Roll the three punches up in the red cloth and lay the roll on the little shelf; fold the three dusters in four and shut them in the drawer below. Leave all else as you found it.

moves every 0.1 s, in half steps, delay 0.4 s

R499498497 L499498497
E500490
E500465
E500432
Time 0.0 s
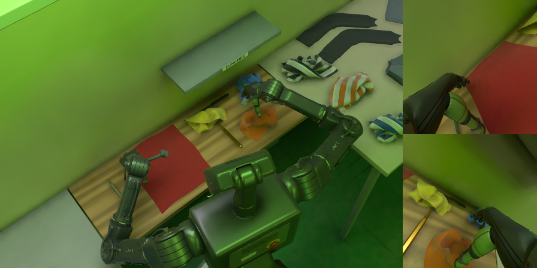C557 R528882535500600501454499589096t515488623i521606624m504606625r487607622l472604602e606856481 L419896471500600500546500411096t515512623i521394624m504394625r487393622l472396602e407889390

R501496498 L501498498 E500406
E500396
E500407
E500436
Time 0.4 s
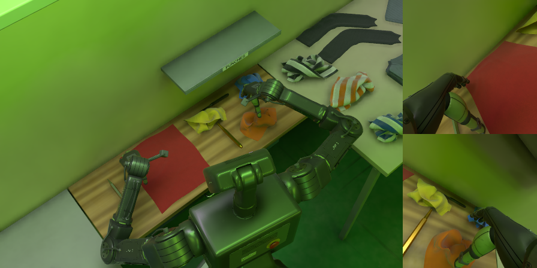C557 R528882535500600500454500589096t515488623i521606624m504606625r487607622l472604602e606856481 L419896471500600499546500411096t515512623i521394624m504394625r487393622l472396602e407889390

hold
hold
hold
hold
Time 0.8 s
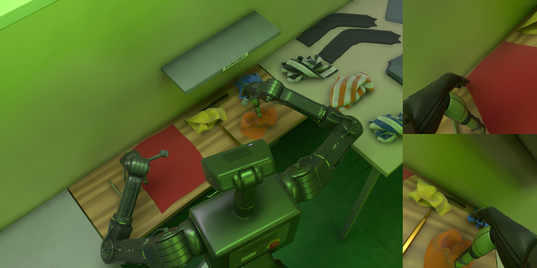C557 R528882535500600500454500589096t515488623i521606624m504606625r487607622l472604602e606856481 L419896471499600500546500411096t515512623i521394624m504394625r487393622l472396602e407889390

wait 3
E510503
E531508
E560515
E591522
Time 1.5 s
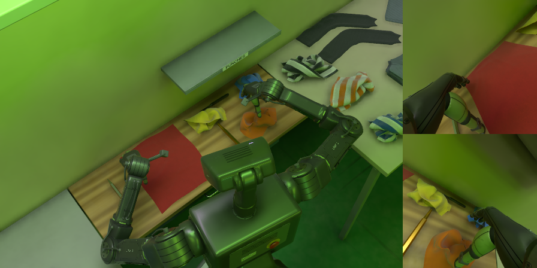C557 R528882535500600500454500589096t515488623i521606624m504606625r487607622l472604602e606856481 L419896471500600500546500411096t515512623i521394624m504394625r487393622l472396602e407889390

E618529
R499498497 E640535
E656538
E663540
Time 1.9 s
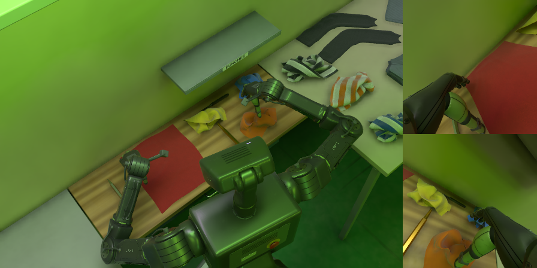C557 R528882535500600500454500589096t515488623i521606624m504606625r487607622l472604602e606856481 L419896471500600500546500411096t515512623i521394624m504394625r487393622l472396602e407889390

E662540
E653538
E636533
E613527
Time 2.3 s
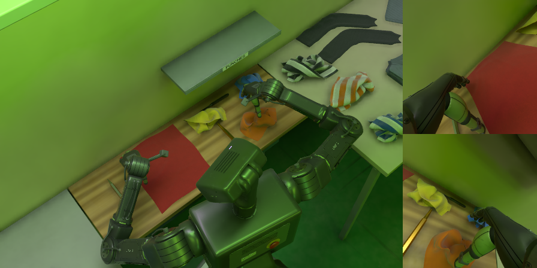C557 R528882535500600500454500589096t515488623i521606624m504606625r487607622l472604602e606856481 L419896471500600500546500411096t515512623i521394624m504394625r487393622l472396602e407889390

E583520
E550512
hold
hold
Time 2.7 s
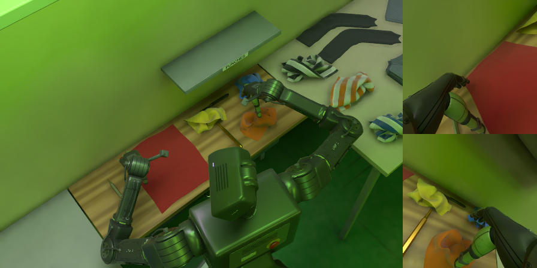C557 R528882535500600500454500589096t515488623i521606624m504606625r487607622l472604602e606856481 L419896471500600500546500411096t515512623i521394624m504394625r487393622l472396602e407889390

hold
hold
hold
hold
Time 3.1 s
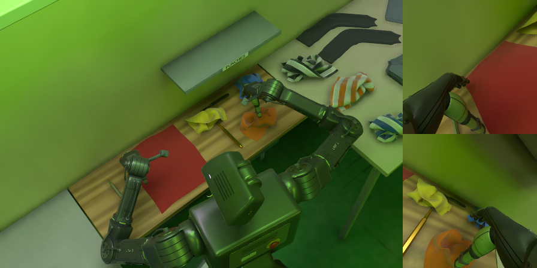C557 R528882535500600500454500589096t515488623i521606624m504606625r487607622l472604602e606856481 L419896471499600499546500411096t515512623i521394624m504394625r487393622l472396602e407889390

B499500501
B494495510
B484487527
B474479543
B468475552
B469476550
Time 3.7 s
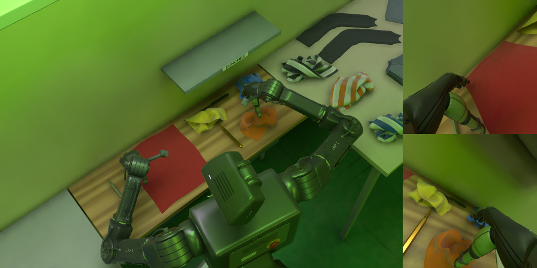C557 R528882535500600500454500589096t515488623i521606624m504606625r487607622l472604602e606856481 L419896471500600499546500411096t515512623i521394624m504394625r487393622l472396602e408889389

B476481539
B488490520
hold
hold
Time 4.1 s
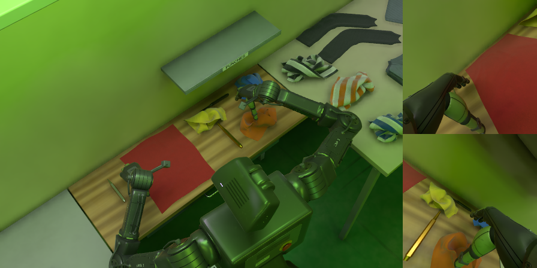C557 R523882529500600501443499582096t515488623i521606624m504606625r487607622l472604602e607856487 L422896452499600500557500418096t515512623i521394624m504394625r487393622l472396602e423889368

hold
hold
hold
hold
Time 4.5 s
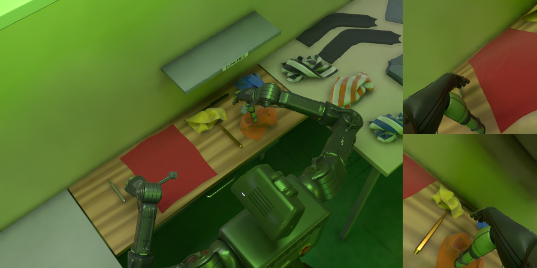C557 R520882527500600500439500579096t515488623i521606624m504606625r487607622l472604602e606856489 L424896445500600499562500421096t515512623i521394624m504394625r487393622l472396602e427889363

hold
hold
hold
hold
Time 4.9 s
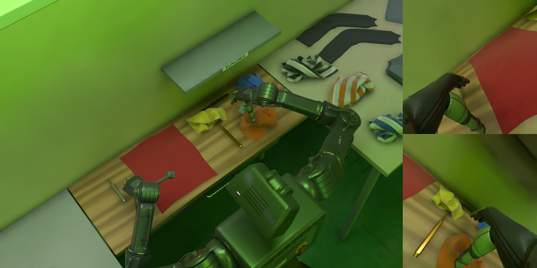C557 R520882527500600501439499579096t515488623i521606624m504606625r487607622l472604602e606856489 L424896445499600500562500421096t515512623i521394624m504394625r487393622l472396602e427889363

R502490497e500492500 L502490497e500492500
R501474498e500478500 L499476497e500478500
R499458497e499464502 L498460499e499462502
R499448497e497456501 L499448497e498456503
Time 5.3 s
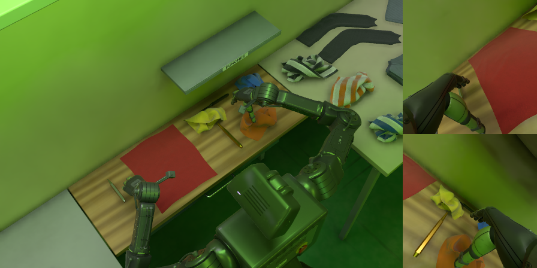C557 R520882527500600500439500579096t515488623i521606624m504606625r487607622l472604602e606856489 L424896445500600499562500421096t515512623i521394624m504394625r487393622l472396602e427889363

R499446497e496454502 L499446497e498454506
R499452497e499458502 L501454498e501458503
R501456498e500460500 L501458498e500458500
R501462498e501460498 L501464498e502460497
